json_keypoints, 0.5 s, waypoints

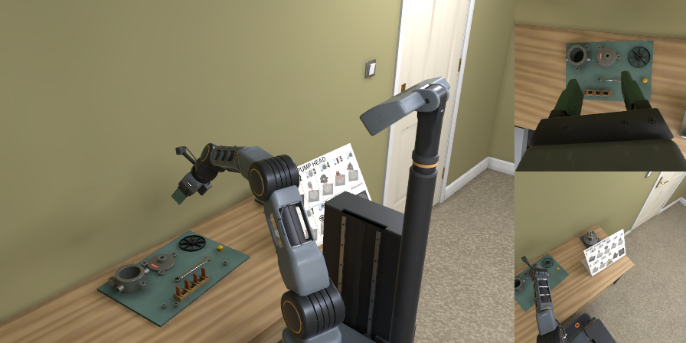R -44 -599 331, 20 -62 -76, -95 -30 0, 62. Base. Camera 813 585 1097, -64 -64 -43, -70 71 -2
{"arm": {"points": [-67.2, -525.0, 422.1, -4.2, -586.7, 331.0, -82.8, -611.7, 330.8]}, "base": [0.0, 0.0, 0.000]}

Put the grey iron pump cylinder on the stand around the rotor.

{"arm": {"points": [-67.6, -525.0, 422.1, -4.5, -586.7, 331.0, -83.1, -611.6, 330.8]}, "base": [39.4, 0.0, 0.000]}
